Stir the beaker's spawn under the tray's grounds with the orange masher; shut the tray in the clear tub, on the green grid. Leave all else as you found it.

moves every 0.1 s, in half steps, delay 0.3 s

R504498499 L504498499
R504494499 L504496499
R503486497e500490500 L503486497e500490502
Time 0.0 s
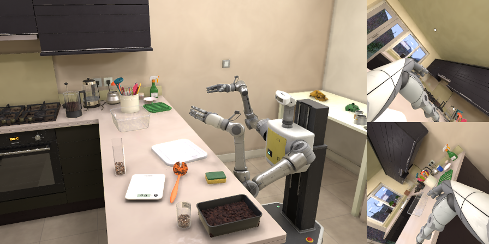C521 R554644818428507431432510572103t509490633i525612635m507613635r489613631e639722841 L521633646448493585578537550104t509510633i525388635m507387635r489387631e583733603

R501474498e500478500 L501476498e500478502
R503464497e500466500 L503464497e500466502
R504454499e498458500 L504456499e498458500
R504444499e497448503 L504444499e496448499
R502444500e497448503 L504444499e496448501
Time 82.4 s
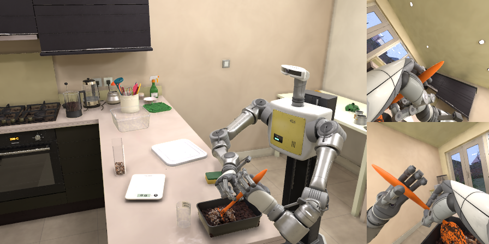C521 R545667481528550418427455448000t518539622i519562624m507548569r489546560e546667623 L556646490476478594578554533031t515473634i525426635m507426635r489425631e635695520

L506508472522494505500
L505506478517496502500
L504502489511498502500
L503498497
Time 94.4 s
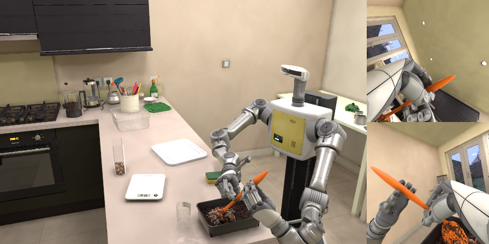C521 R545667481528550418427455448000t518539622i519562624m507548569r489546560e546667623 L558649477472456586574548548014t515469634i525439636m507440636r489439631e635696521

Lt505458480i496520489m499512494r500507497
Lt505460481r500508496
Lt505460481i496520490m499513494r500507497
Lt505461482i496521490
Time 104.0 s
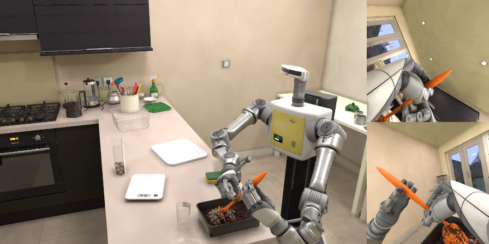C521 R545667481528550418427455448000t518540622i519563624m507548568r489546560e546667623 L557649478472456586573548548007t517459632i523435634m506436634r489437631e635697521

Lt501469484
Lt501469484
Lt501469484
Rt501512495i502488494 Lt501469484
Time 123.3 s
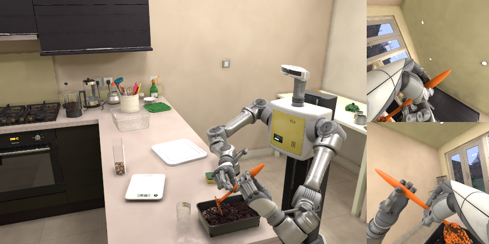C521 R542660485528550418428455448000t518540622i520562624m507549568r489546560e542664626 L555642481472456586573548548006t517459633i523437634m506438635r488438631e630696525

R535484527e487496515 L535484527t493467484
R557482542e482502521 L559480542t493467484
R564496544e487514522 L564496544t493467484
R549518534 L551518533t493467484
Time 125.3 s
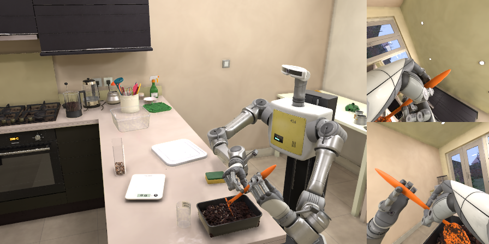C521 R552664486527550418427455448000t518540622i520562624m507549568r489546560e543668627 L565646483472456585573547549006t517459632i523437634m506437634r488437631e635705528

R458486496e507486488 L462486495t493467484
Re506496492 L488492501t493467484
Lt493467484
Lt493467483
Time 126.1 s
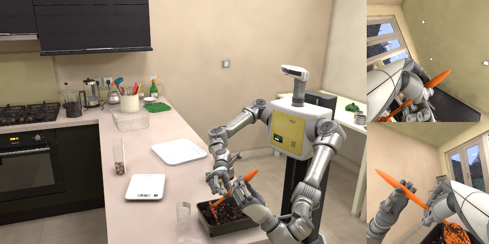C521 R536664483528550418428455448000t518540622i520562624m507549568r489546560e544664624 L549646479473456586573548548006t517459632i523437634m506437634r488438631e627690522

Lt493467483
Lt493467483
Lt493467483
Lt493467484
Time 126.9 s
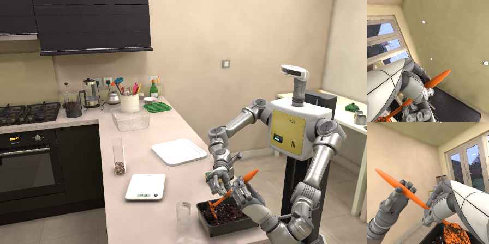C521 R536664483528550418428455448000t518540622i520562624m507549568r489546560e544664625 L549646479472456586573548548006t517459632i523437634m506437634r488437631e627690522

Lt493467483
Lt493467483m500509496
Lt493467483
Lt493467483
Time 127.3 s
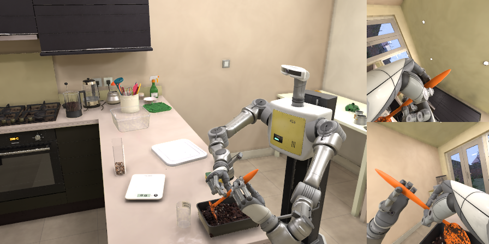C521 R536664483528550418428455448000t518540622i520562624m507549568r489546560e544664624 L549646479472456586573548548006t517459632i523437634m506437634r488437631e627690522

Lt493467483
Lt493467483
Lt493467483
Lt493467483
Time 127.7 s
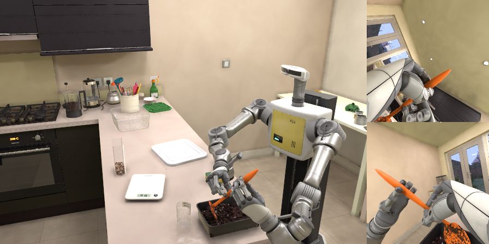C521 R536664483528550418428455448000t518540622i520562624m507549568r489546560e544664624 L549646479472456586573548548006t517459632i523437634m506437634r488437631e627690522

Lt493467483
Lt493467483
Lt493467483
Lt493467483
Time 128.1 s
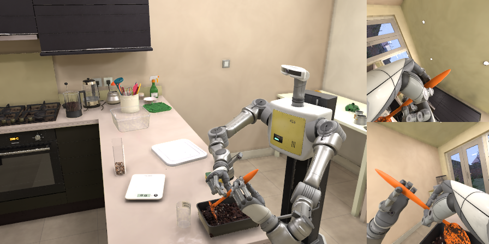C521 R536664483528550418428455448000t518540622i520562624m507549568r489546560e544664625 L549646479472456586573548548006t517459632i523437634m506437634r488437631e627690522

Lt493467483
Lt493467483
Lt493467483
Lt493467483
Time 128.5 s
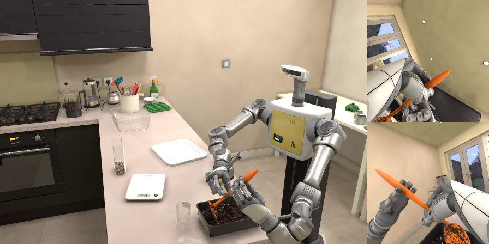C521 R536664483528550418428455448000t518540622i520562624m507549568r489546560e544664625 L549646479472456586573548548006t517459632i523437634m506437634r488437631e627690522

Lt493467483
Lt493467483
Lt493467483
Lt493467483
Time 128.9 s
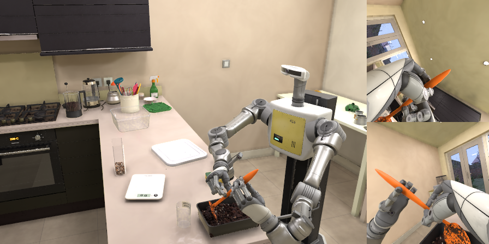C521 R536664483528550418428455448000t518540622i520562624m507549568r489546560e544664625 L549646479472456586573548548006t517459632i523437634m506437634r488437631e627690522

Lt493467483
Lt493467483
Lt493467483
Lt493467483
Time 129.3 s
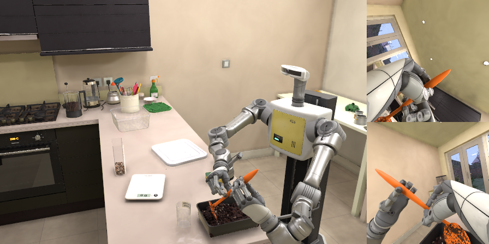C521 R536664483528550418428455448000t518540622i520562624m507549568r489546560e544664625 L549646479472456586573548548006t517459632i523437634m506437634r488437631e627690522

Lt493467483
Lt493467483
Lt493467483
R503488505 L506488507t493467483
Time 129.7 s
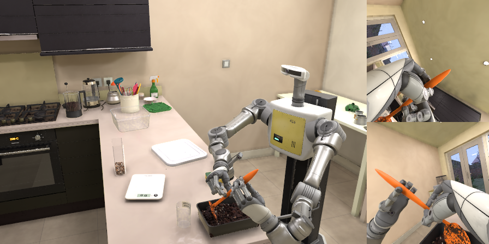C521 R536664483528550418428455448000t518540622i520562624m507549568r489546560e544664625 L549646479472456586573548548006t517459632i523437634m506437634r488437631e627690522

R511470510 L512470509t493467483i499519491r501505498
R529458520 L531458519t493467483
R562466537e479490523 L562466537t493467483
R590486549e480508527 L590484549t493467483i497517492
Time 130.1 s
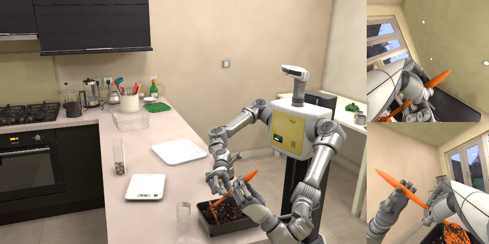C521 R536663483528550418427455448000t518540622i520562624m507549568r489546560e544664625 L549645479472456586573548548006t517459632i523437634m506437634r488437631e627691523

R601502554e487524524 L603500552t493467483
R595514547500500500500e496532517 L595512547t493467483
R578526535e504536509 L578522535t493467483i498519492
R553534523e509538504 L553532523t493467483
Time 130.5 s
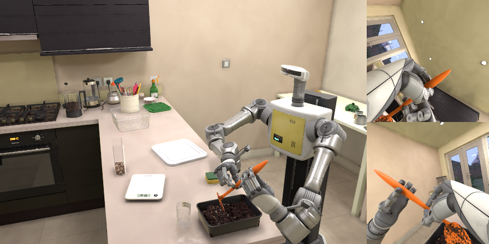C521 R547658488527550418427455448000t518540622i520562624m507549568r489546560e539662629 L560640485472457586574547548006t517459632i525437634m507437634r489437631e632702528

R523540511e511536502 L525538509t493467483
R494538499 L494536499t493467483i497518492
R460522489 L462520488t493467483
R438502482 L438500482t493467483
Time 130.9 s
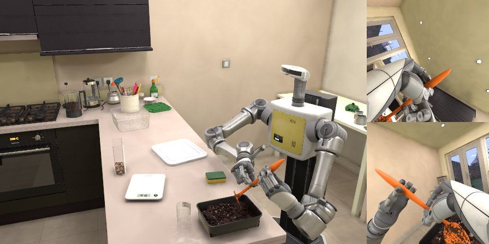C521 R563662496527550417427454449000t518540622i520562624m507549568r489546560e539668632 L576644492472456585573547549006t517459632i525437634m507437635r489437631e642715535

R425484477e498476492 L427482476t493467484
R441472477e501468485 L443470476t493467484i498519492
R482456484e502460481 L486456483t493467483r499504499
R533456490e509470477 L535454490t493467483i497518492
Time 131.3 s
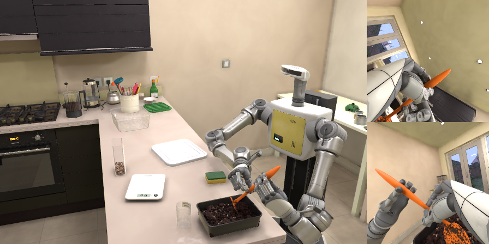C521 R557667493527550418427455448000t518540622i520562624m507549568r489546560e540671632 L570649490472456586574548548006t517459632i524437634m507437635r489437631e639713534

R573474497e517490475 L575472495t493467483i496517493r500505498
R584506501 L584502499t493467483
R564536501 L564536501t493468483i497518492
R523548501 L523546503t493468484
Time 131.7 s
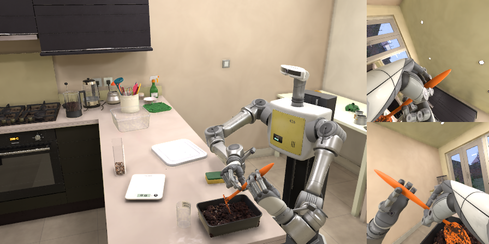C521 R552660489528550418427455448000t518540622i520562624m507549568r489546560e540664629 L565642486473456586574548548006t517459632i526437634m507437635r488437631e636706529

R474534496 L474532496t493468484
R440508491e498498500 L442506489t493468483
R425486489e493476497 L427484486t493468483
R434478491e495474495 L436478490t493468484
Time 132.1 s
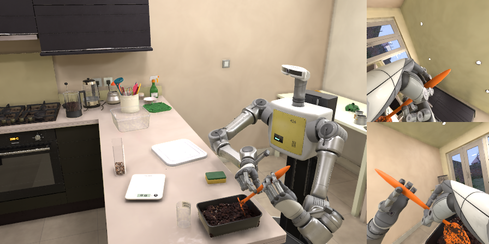C521 R565665488527550418427455449000t518540622i520562624m507549568r489546560e544670626 L578647485472456585574547548006t517459632i526437634m507437635r489437631e643712531

R460482497e499486496 L464482496t493468484
Re503498493 Lt493468484
Lt493468484
Lt493468484
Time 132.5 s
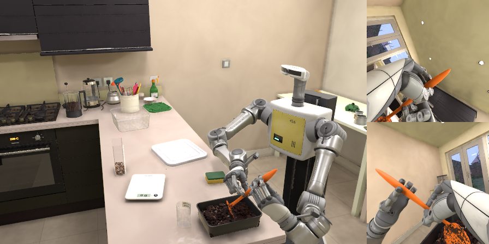C521 R552665486528550418427455448000t518540622i520562624m507549568r489546560e543667626 L565647482473456586574548548006t517459632i527437634m507437635r489437631e636704527

L501496504t493468484
Lt493468484
Lt493468484
Lt493468484
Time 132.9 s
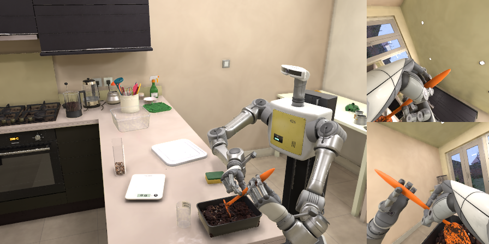C521 R550664485527550418427455448000t518540622i520562624m507549568r489546560e543666626 L564646482472456586574548548006t517459632i527437634m507437635r489437631e635703527

Lt493468484
Lt493468484
Lt493468484
Lt493468484
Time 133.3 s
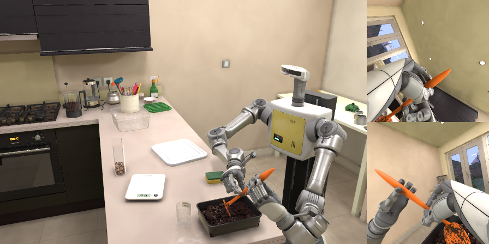C521 R550664485527550418427455448000t518540622i520562624m507549568r489546560e543666626 L563646482472456586574548548006t517459632i527437634m507437635r489437631e635703527

Lt494468484
Lt494468484
Rt503513495i502487493 Lt494468484i495519492
Lt494468484
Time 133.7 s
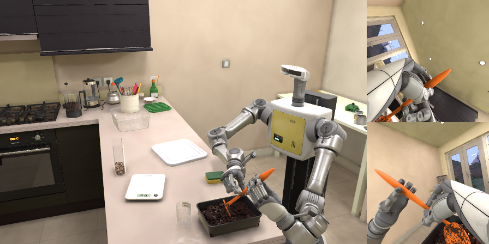C521 R550664485527550418427455448000t518540622i520562624m507549568r489546560e543666626 L563646482472456586574548548006t517459632i527437634m507437635r489437631e635703527

Lt494468484i496520491
Lt494468484i498521490
Lt494468484
Lt494468484
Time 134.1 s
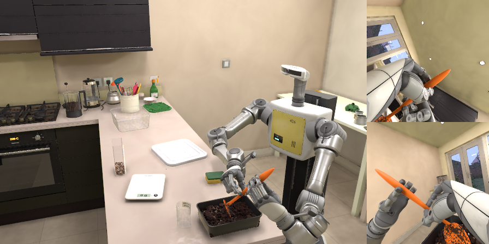C521 R550665485527550418427455448000t518540622i520562624m507549568r489546560e543666626 L563646482472456586574548548006t517459632i524437635m507437635r489437631e635703527

Lt494468484i496519491
Lt494468484
Lt494468484m499510495
Lt493468484i499521490
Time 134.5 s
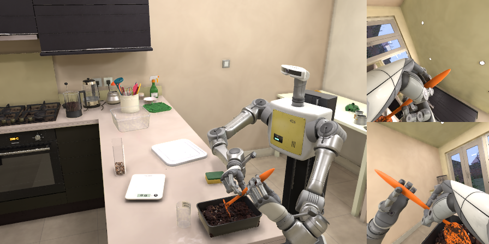C521 R550664485527550418427455448000t518540622i519562624m507549568r489546560e543666626 L563646482472456586574548548005t517459632i526437634m507437635r489437631e635703527

Lt493468484i499521490
Lt493468484i497519491
Lt494468484i495517493r500504499
Lt493468484i497519491
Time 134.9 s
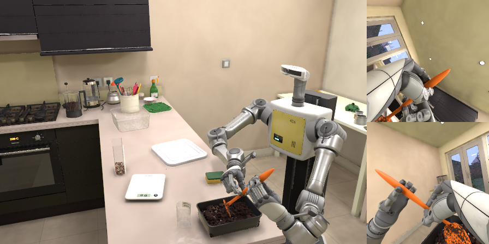C521 R550665485527550418427455448000t518540622i519562624m507549568r489546560e543666626 L563646482472456586573548548005t517459632i525437634m506437634r489437631e635703527

Lt493468484
Lt494468484i495518492r500505498
Lt494468484i494517492m500509496
Lt494468484
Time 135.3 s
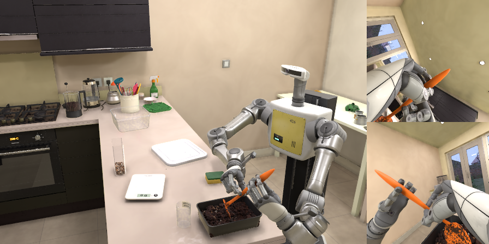C521 R550665485527550418427455448000t518540622i519562624m507549568r489546560e543666626 L563646482472456586574548548005t517459632i527438634m506438634r489437631e635703527

Lt494468484i496519491
Lt494468484
Lt494468484
Lt494468484
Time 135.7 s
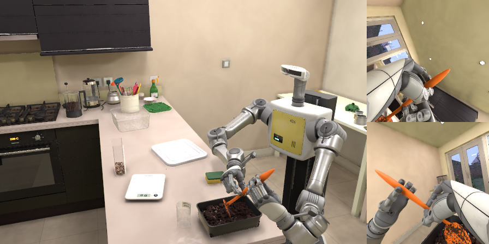C521 R550665485527550418427455448000t518540622i519562624m507549568r489546560e543666626 L563646482472456586574548548005t517459632i525437634m506438634r489437631e635703527

Lt494468484
Lt494468484
Lt494468484
Lt494468484
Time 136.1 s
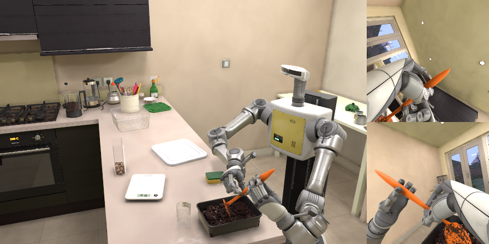C521 R550665485527550418427455448000t518540622i519562624m507549568r489546560e543666626 L563646482472456586574548548005t517459632i526438634m506438634r489437631e635703527

Lt494468484
Lt494468484
Lt494468484
R501494504 L501494504t494468484
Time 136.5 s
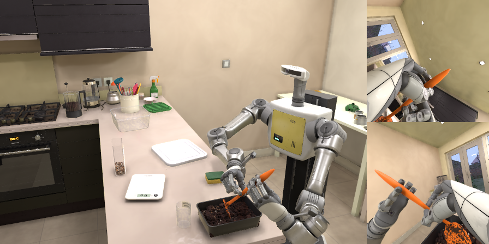C521 R550665485527550418427455448000t518540622i519562624m507549568r489546560e543666626 L563646482472456586574548548005t517459632i526438634m506438634r489437631e635703527

R503488503 L503488505t494468484
R506478507 L506478507t494468484i496520491
R509464510 L508464508t494468484
R509458510t502508497i501492496 L509456510t494468484i495519491
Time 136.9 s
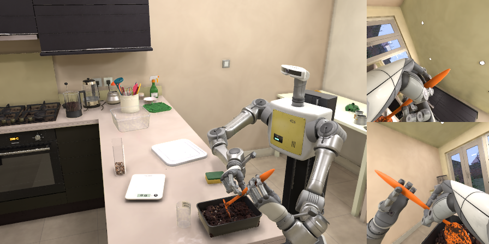C521 R550664485527550418427455448000t518540622i519562624m507549568r489546560e543666626 L563646482472456586574548548005t517459632i526438634m506438634r489437631e635703527

R506464509t500501500i500498500e494472499 L509462510t494468484
R504476507t500499500i500501500e496480499 L506474507t494468484
R501488506e500492498 Lt494468484i495520490
Rt500500499i500501499e501498498 L501494504t494468484
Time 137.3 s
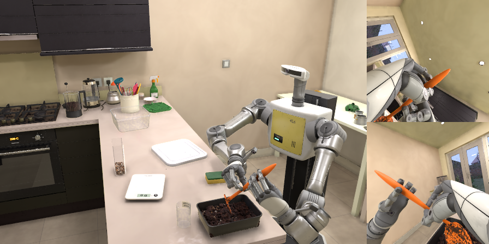C521 R551659486527550418427455448000t518540622i519563624m507549568r489546560e541662627 L564640483472457586574548548005t517459632i528438634m506438634r489437631e635703527

R501496504t500500499 Lt494467484i497522490m500510496
R501496504t499496500i499504500m500499504r500499503 Lt503474486i501516494r500502500
Rt499492500i499507500m500499506r500499506 Lt498511505i504492503m501493504r500496502
Rt498490500i498510500m500500506r500499506 Li501496502m500497504r500500502
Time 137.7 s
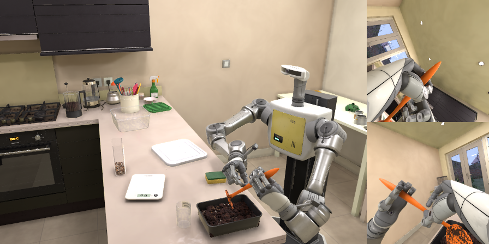C521 R552656487527550418427455448002t518538622i519564624m507549568r489546560e540659627 L565637483472456586574548548000t519451630i521441632m506444632r489441630e635703526

Rt498489500i498511500m500500507r500499506 Li500501501m500500503r500502501
Rt499490500i499509500m500499506r500498505 Lm500504501r500505500
Li500505500m500504500
Rm499500502 Lt500501500i500504500
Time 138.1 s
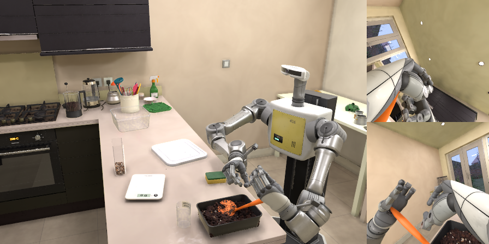C521 R552656487527550418427455448012t517531622i518571623m507548573r489545566e540659627 L565637483472456586574548548001t518456633i525436635m507441635r489440631e635703526

Rr500500501 Li500504500
Rm500500501 Lt501491498i499504499m500502499
Lt503475491i498511495m500507497
Lt505464482i497518491m499510494
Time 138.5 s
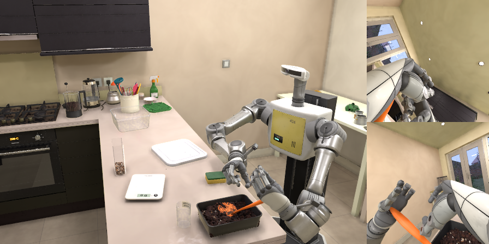C521 R552656487527550418427455448025t515522622i517580624m507547579r489543571e540659627 L565638483472456586574548548002t517461634i525441635m506445635r489445631e635703526

Lt504466481i497518490m499510494
Lt505477488i498515493m499506496
Lt503486493i501511495m500502499
Lt501495498i501506498m500499501
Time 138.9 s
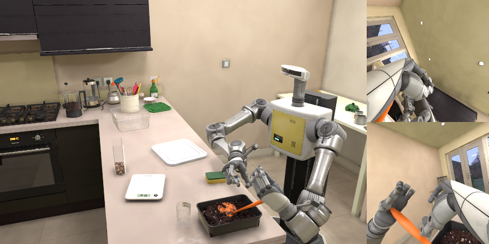C521 R552656487527550418427455448026t515521622i517580624m507547580r489543571e540659627 L565638483472456586574548548000t518453632i523444635m506448634r489445631e635703526

Lt499504500i502501500m500497502
Lt499506501i501499501m500497502
Lm500497501
hold
